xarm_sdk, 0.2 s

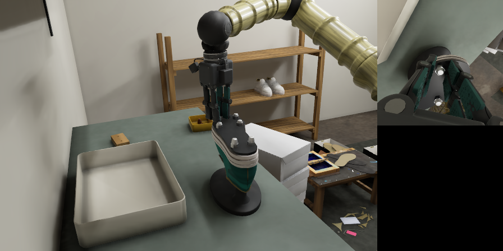R 591 -207 208, -1 -1 -100, -75 -66 1, 25. Base. Camera 581 648 517, 10 -92 -37, -99 -8 -7
arm.set_servo_cartesian([591.1, -207.3, 208.1, 179.2, -0.4, -48.6])
arm.set_gripper_position(188)
base.move(0.0, 0.0, 0.0)

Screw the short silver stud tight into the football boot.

arm.set_servo_cartesian([591.0, -206.4, 207.9, 179.2, 0.1, -21.6])
base.move(-0.1, 0.0, 0.0)
